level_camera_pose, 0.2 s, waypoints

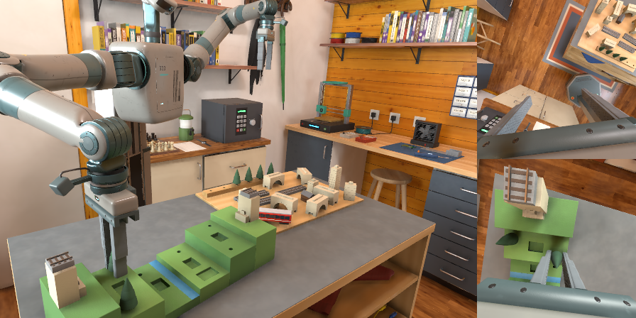R -227 402 566, 0 100 0, -70 0 72, 28. L 123 36 1612, 0 100 0, -35 0 -94, 128. Base. Camera 470, 1 29 96, 100 -4 0
R443601392500600500430500572028 L531509653500600500465500406128 B500500500

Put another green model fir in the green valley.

R443601391500600500430500572041
